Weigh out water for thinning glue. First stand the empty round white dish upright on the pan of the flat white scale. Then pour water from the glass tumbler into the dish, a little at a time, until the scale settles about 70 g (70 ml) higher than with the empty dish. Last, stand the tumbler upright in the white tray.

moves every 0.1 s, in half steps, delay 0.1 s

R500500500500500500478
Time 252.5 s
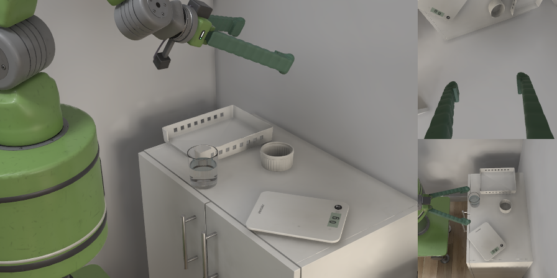C528 R527626595566542562442477578140e419514565

R501504504496496501500
R500510510489490498500
R500520520480484497500
R499532528471474494500
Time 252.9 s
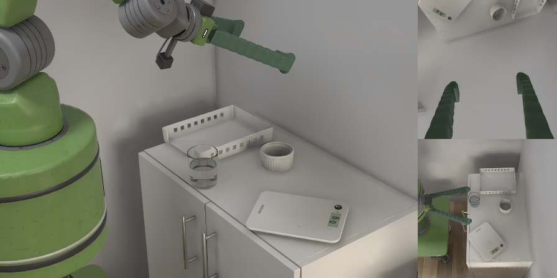C528 R527628596563545563437482576136e419514565

R500542537461464492500
R502548543453458490500
R502550546450454487500
R499550548451452484500
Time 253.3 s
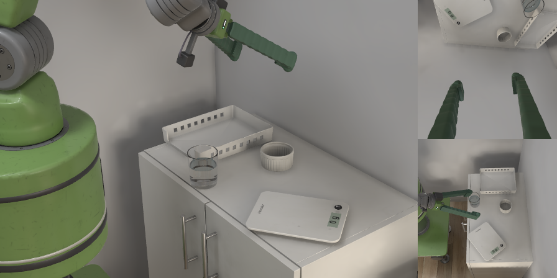C528 R527637605549561562418508557118e423515567

R500552547451450484500
R502552546452450483500
R502552546456450481500
R502550546456448478500
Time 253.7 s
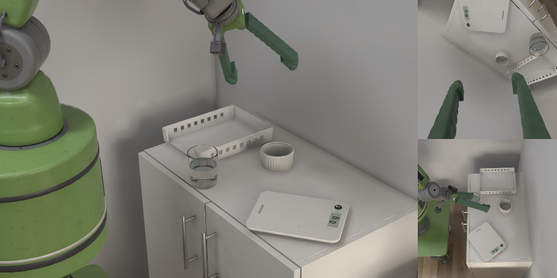C528 R527648614537575554407531520118e429516571

R500550547456446478500
R500550547459446478500
R502552546460446477500
R504552545462446476500
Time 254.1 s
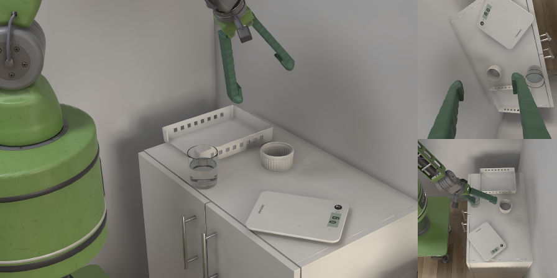C528 R528660626531587539418545464118e436519578

R503552548464446475500
R503550550465444474500
R503550550468442474500
R503552550468442474500
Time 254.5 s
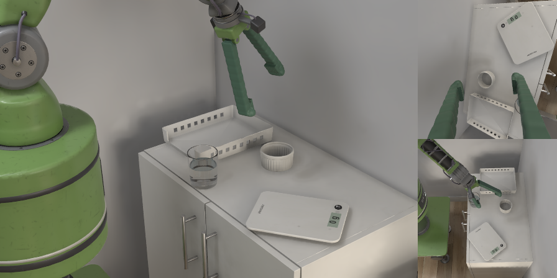C528 R528670635533590529447543427118e443522588

R504554552470442473500
R505552554472442473500
R506554555472440473500
R504554559477438472500
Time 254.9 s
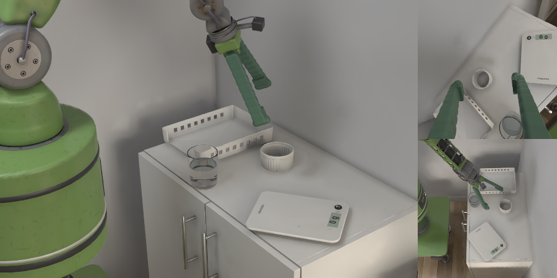C528 R529684648540588523500526403118e451529600

R505564561481440474500
R509578556483446478500
R514590542485456484500
R518594527489468488500
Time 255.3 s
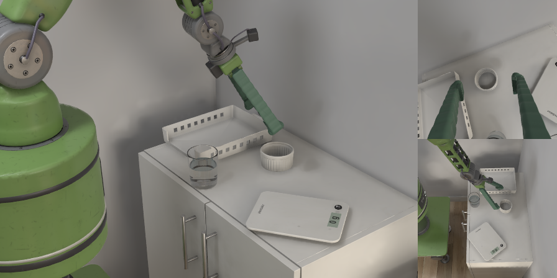C528 R531700660545585528544507410118e460540612

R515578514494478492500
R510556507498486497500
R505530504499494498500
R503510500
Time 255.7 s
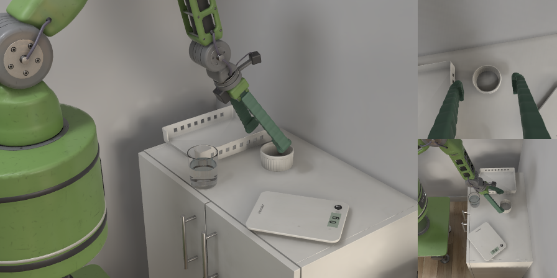C528 R534715663544584531557501418118e471554619

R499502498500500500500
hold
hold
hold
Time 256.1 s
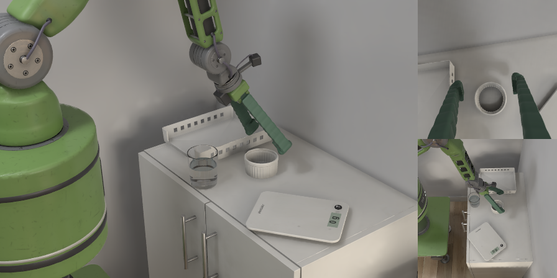C528 R534716663544584531557500418118e472555620

hold
hold
R490500490
R476500481
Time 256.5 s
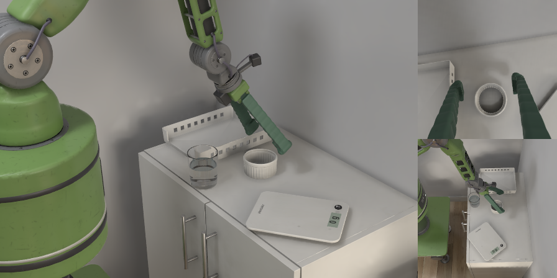C528 R534716663544584531557500418118e472555620

R463500470
R455500466
R461500472
R473500480
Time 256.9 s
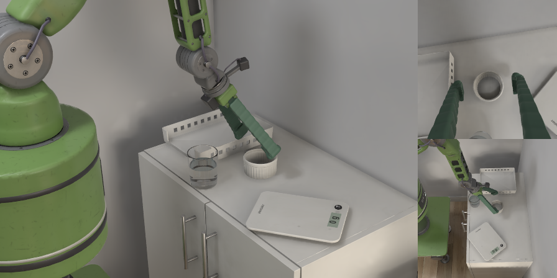C528 R525716657545584531557500418118e471553618

R486500488
hold
hold
hold
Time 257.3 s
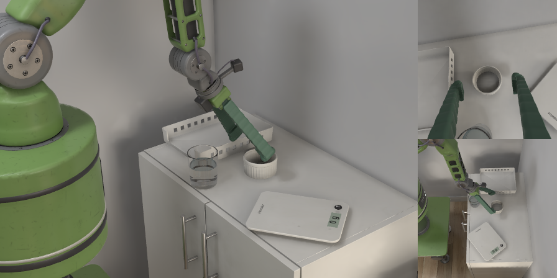C528 R523716654545584531557500418118e470552618

R505512504
R510524507
R516540511
R520548513
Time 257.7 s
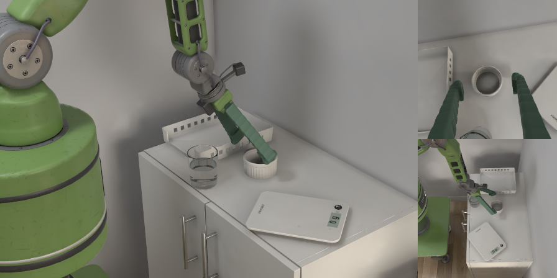C528 R524719656544584531557500418118e472554619

R518546511
R516536508
R512526506
R506520505
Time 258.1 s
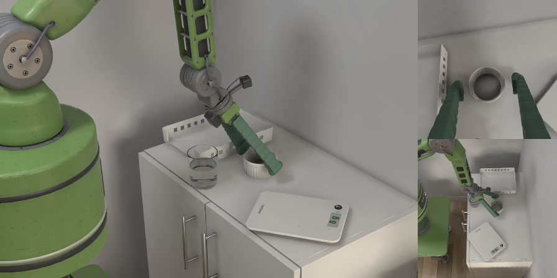C528 R528729658544584531557500418118e477563622

R505510504
R501504502
hold
R500500500500500500460
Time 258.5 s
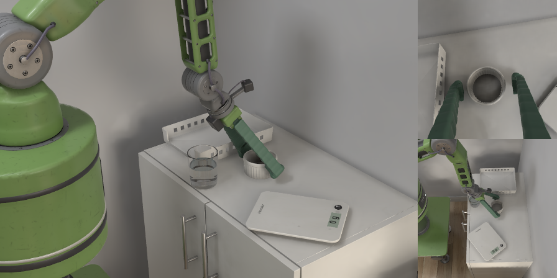C528 R529731659544584531557500418118e478566623

R500500500500500500460
R500500500500500500460
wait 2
R499500498500500500460
R499500498500500500466
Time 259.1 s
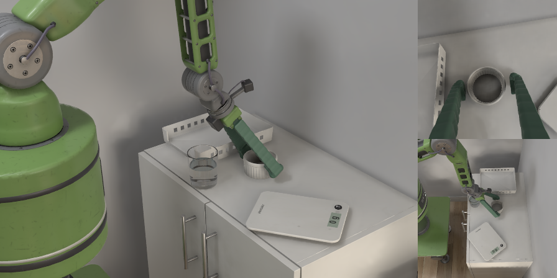C528 R529731659544584531557500418104e478566623

hold
R500500500
hold
hold
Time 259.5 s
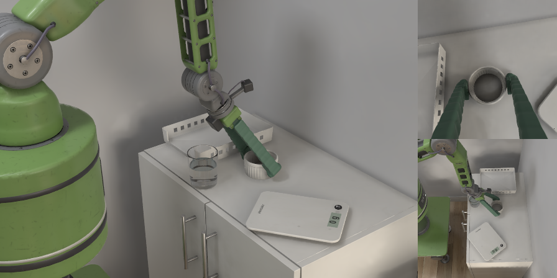C528 R529731658544584531557500418091e478566623

hold
hold
hold
R500480500
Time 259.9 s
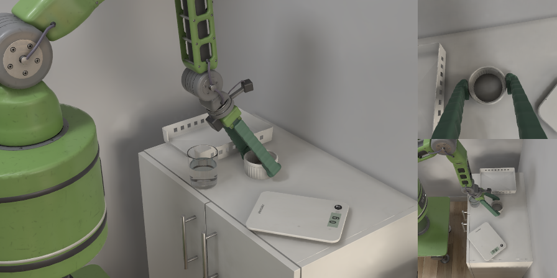C528 R529731658544584531557500418090e478566623

R502458499
R505434486500502500500
R509420468498506501500
R516434438498512501500
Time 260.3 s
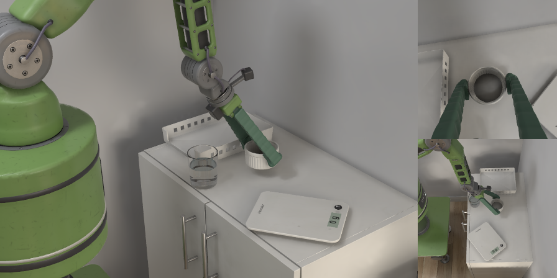C528 R529720656545584531556500417090e475559620

R523458413500518500500
R527482400500520500500
R529494396498522501500
R530500393498524501500
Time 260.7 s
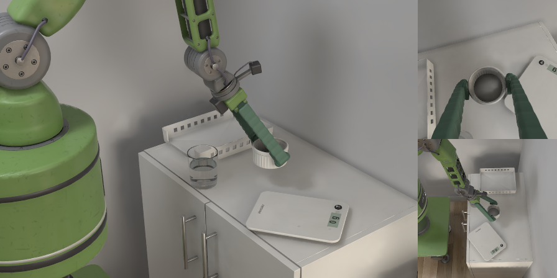C528 R535712637547585525546501411090e473549608

R530500393497524500500
R530500393499522498500
R528502397499522498500
R525516406499522498500
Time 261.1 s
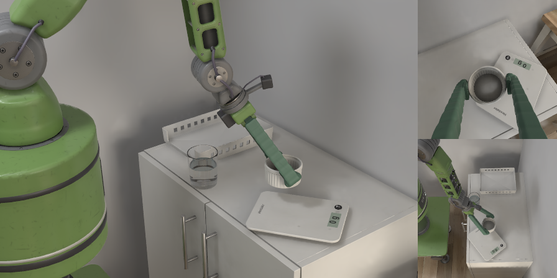C528 R541713614551585517530501405090e478549595

R521530424499518498500
R512538456499510498500
R504536482499504498500
R500522497
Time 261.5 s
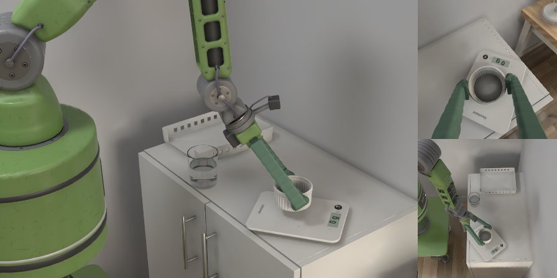C528 R545718601552584512520501402090e484554587

hold
hold
hold
R500510500
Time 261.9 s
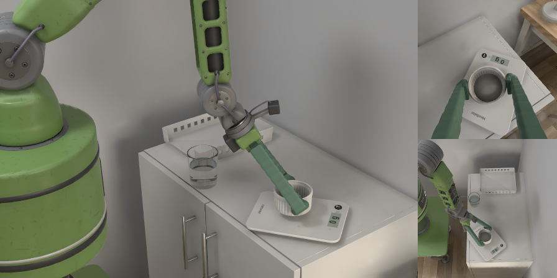C528 R545721600553584511520500402090e486556588

R499520498
R499524498
R500520500500500500523
R500512500
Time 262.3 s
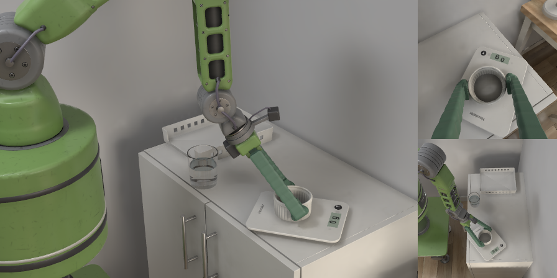C528 R545725600553584511520500402090e488560588

hold
hold
hold
hold
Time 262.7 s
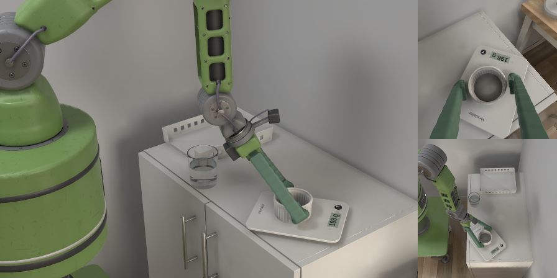C528 R545726600553584511520500402103e489561589

hold
hold
hold
hold
R497482500
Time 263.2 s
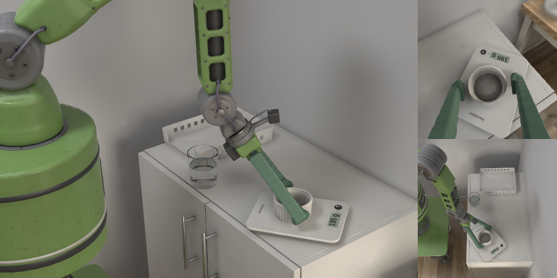C528 R545726600553584511520500402114e489561589

R493462500
R484438502500502500500
R475424506
R457430522500506503500
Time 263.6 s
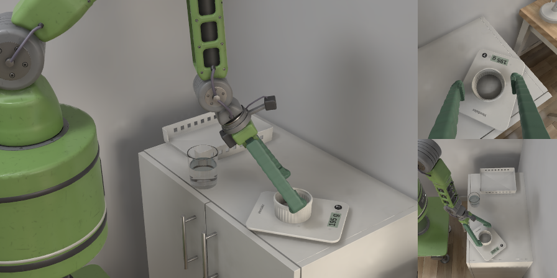C528 R543718600553584511519500402114e484554588

R440448540499508506494
R429474555499510506500
R423492565500512507500
R420502567499512508500
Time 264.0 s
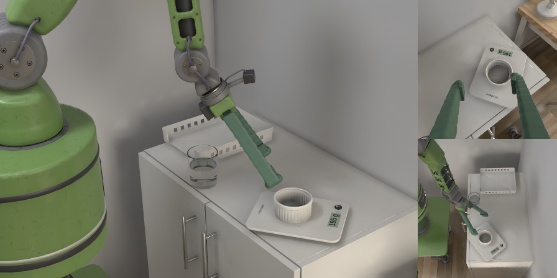C528 R529707609551586507512500401113e471542595

R421502569498510507500
R420504567499508506500
R422504566501508504500
R423502567501508504500
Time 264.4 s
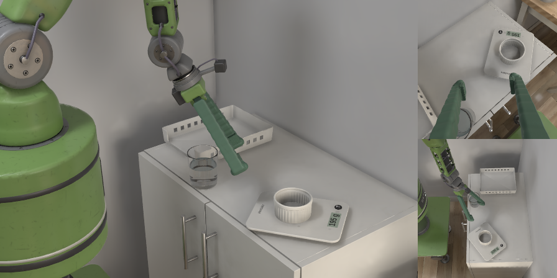C528 R511707624548588501504499400108e460540612

R423502567500506503500
R425502563500506503500
R431502559502508503500
R449500546
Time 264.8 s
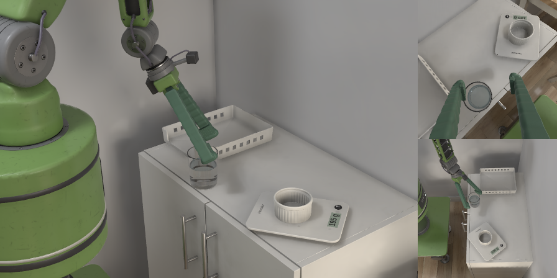C528 R494708638547588498498499400108e447540626

R467500530501504502500
R484500515501502502500
hold
hold
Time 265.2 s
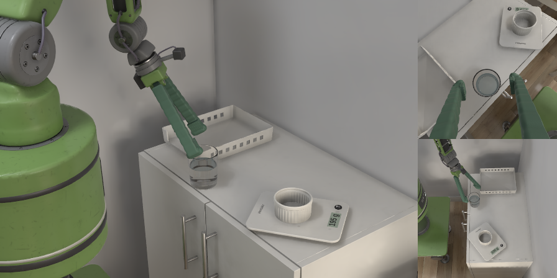C528 R488708644547588498496499400108e440540631

hold
R507520500
R514540499
R523562500
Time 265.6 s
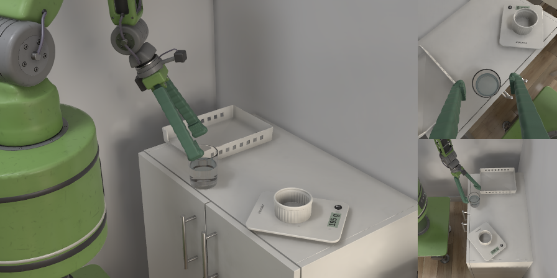C528 R489711644546589498496500400108e441541632

R526574501
R524574499
R521566502
R517548502
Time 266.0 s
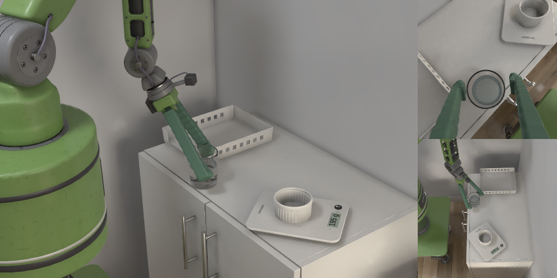C528 R493724644546589497496499400108e451555640

R510532500
R504516499
R503504500
hold
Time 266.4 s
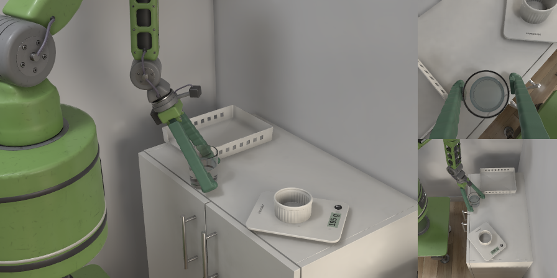C528 R496732644546589498496500400108e456563643

R500498500500500500460
R500500500500500500460
R500500500500500500460
hold
R500500500500500500460
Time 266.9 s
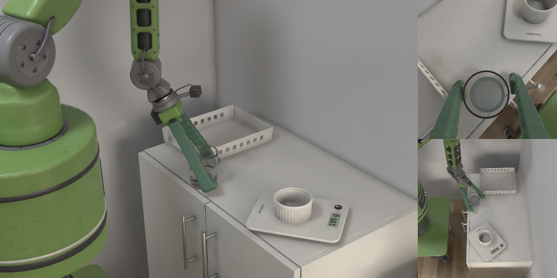C528 R496732644546589498496500400108e456563643

R500500500500500500463
hold
hold
hold
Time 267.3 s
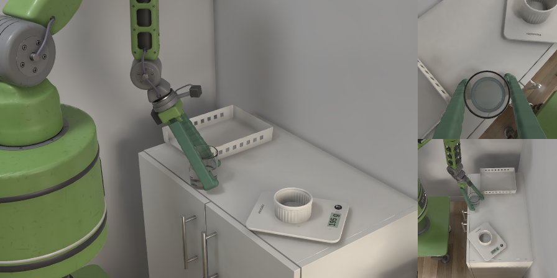C528 R496732644546589498496500400082e456563643

hold
hold
hold
hold
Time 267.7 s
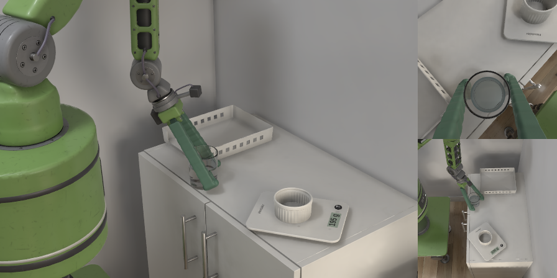C528 R496732644546589498496500400081e456563643

hold
R500482500
R500462500
R498438501
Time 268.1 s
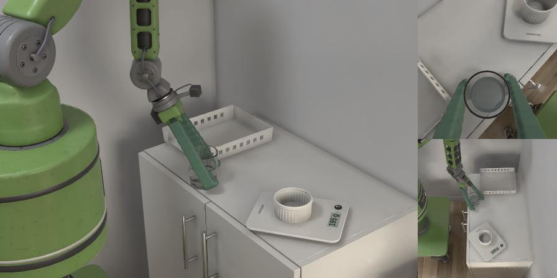C528 R496731644546589498496500400081e455561642

R497426500
R500434500
R500454500
R501478502
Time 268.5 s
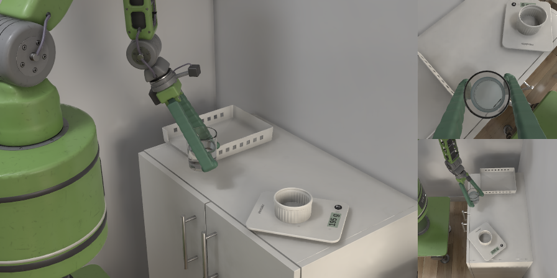C528 R496717644546589498496500400081e450548635

hold
R500498500
hold
R500496497501500502500
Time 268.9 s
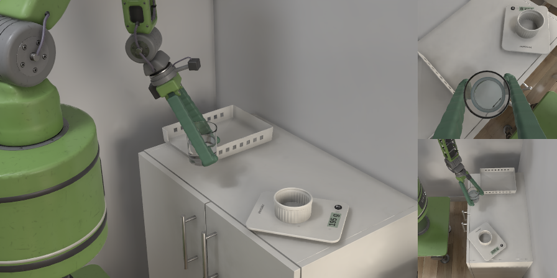C528 R496715644547588498496500400081e448546633

R508496487502500506500
R517496472506502511500
R532496453509504518500
R543496438511502524500
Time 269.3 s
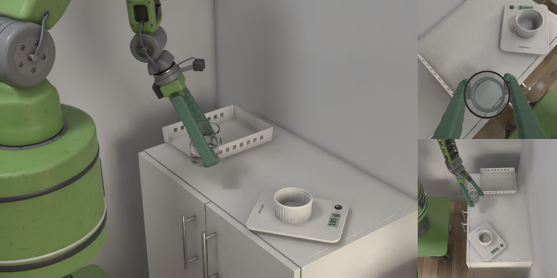C528 R498714641543590499495502400081e452545629

R551494427511500524500
R553494420510498523500
R553494420507494520500
R554494422502490516500
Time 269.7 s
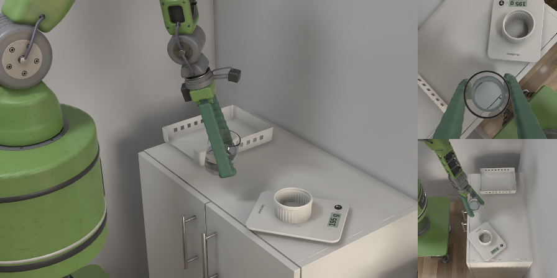C528 R507714629527596506494508400081e465541607

R551496422496484515500
R550498420492480516500
R549500416486478515500
R547496425487478512500
